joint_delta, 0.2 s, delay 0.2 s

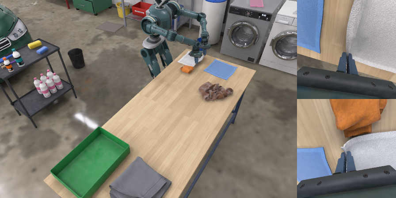R joints 95 16 -121 83 -91 57 -22, 520 -70 52, 16 0 -99, -99 -1 -16, 4. L joints 75 28 -92 87 69 -76 -28, 519 112 53, 15 -1 -99, -99 -1 -15, 4. Torso joints 413. Base. Camera 1280 -1814 1350, -45 56 -69, 80 60 -4

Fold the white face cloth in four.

R558526466659351479692496 L509555486659393496619496 B500500500
